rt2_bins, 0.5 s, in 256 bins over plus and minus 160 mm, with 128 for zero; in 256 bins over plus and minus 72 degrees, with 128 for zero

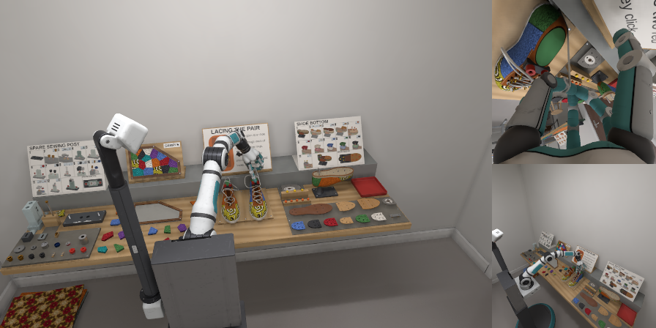R 714 -320 197, -2 -48 -87, -19 -86 48, 0, tips 0 -6 135, 89 -29 145, 6 4 137, -5 4 137, -89 -29 145. Base. Camera -838 -131 1203, 85 -6 -53, -10 -99 -5

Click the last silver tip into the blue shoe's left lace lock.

0 128 128 128 127 128 129 255 128 128 128 128 128 128 128 128 128 128 128 128 128 128 128 128 128 128
